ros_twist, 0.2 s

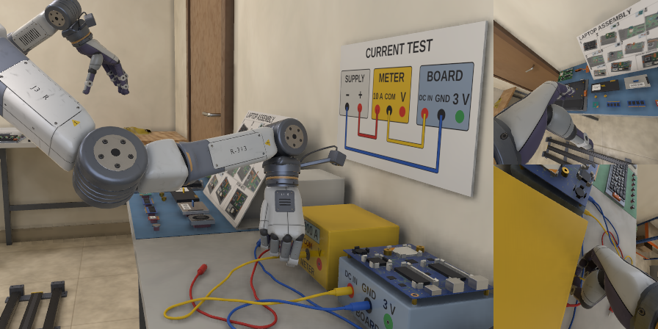R 516 -538 827, 23 25 -94, -66 -67 -34, 0, tips 15 37 106, 19 52 108, 6 45 63, -10 43 56, -22 42 51. L 543 137 1128, 0 0 -100, -100 0 0, 96, tips 15 12 123, 21 -106 124, 4 -106 125, -13 -107 122, -28 -104 102. Base. Camera -142 -1071 1138, 71 69 -16, 70 -71 1

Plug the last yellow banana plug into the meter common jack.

right_twist: {linear: {x: 0.030, y: -0.021, z: 0.006}, angular: {x: 0.00, y: 0.00, z: 0.00}}
right_gripper: {position: 0.000}
right_thumb: {thumb_x: 0.003, thumb_y: 0.027, thumb_z: -0.020}
right_index: {index_x: 0.005, index_y: -0.023, index_z: -0.019}
right_middle: {middle_x: 0.000, middle_y: 0.000, middle_z: 0.000}
right_ring: {ring_x: 0.000, ring_y: 0.000, ring_z: 0.000}
right_little: {little_x: 0.000, little_y: 0.000, little_z: 0.000}
left_twist: {linear: {x: 0.000, y: 0.000, z: 0.000}, angular: {x: 0.00, y: 0.00, z: 0.00}}
left_gripper: {position: 0.096}
left_thumb: {thumb_x: 0.000, thumb_y: 0.000, thumb_z: 0.000}
left_index: {index_x: 0.000, index_y: 0.000, index_z: 0.000}
left_middle: {middle_x: 0.000, middle_y: 0.000, middle_z: 0.000}
left_ring: {ring_x: 0.000, ring_y: 0.000, ring_z: 0.000}
left_little: {little_x: 0.000, little_y: 0.000, little_z: 0.000}
cmd_vel: {linear: {x: 0.000, y: 0.000}, angular: {z: 0.00}}
